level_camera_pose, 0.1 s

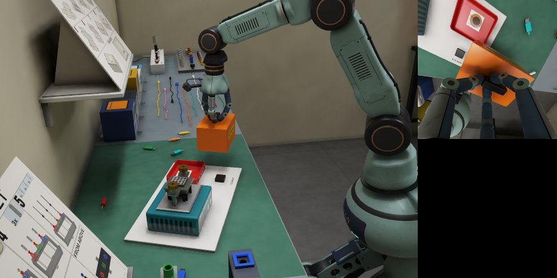R 3 487 1214, -1 100 1, 24 -1 97, 14, tips 0 -16 145, 14 7 145, -12 6 145. Base. Camera 1469, -2 42 91, 100 4 0
R501622554499600501524499597014t500500500i500500500m500500500 B500500500

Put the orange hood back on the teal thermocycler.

R501616542499600501524500597000t500517490i475489484m525488483
